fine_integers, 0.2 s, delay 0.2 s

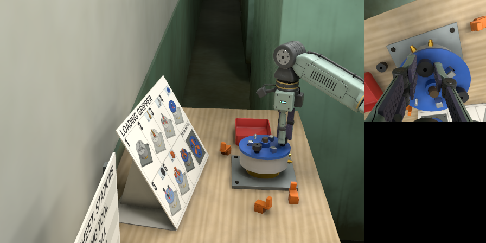R 545 264 992, -1 0 -100, 1 100 0, 26. Base. Camera 291 1678 1656, 34 -85 -40, -93 -38 0
54513,26352,99179,-100,-31345,-68,2592,0,0,0

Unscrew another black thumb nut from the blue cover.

54492,26271,99187,12991,-28520,-13,1711,-6,16,0
